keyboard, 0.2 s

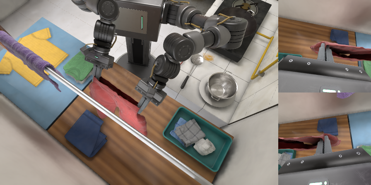R -197 655 330, -29 71 -64, -90 4 44, 2. L -5 655 192, -46 71 -54, -77 -1 64, 2. Base. Camera 1751, -1 93 38, 100 1 0

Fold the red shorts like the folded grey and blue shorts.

R> a13 r13 s18 k1 j1 x2 L> a13 r13 s18 k1 x2
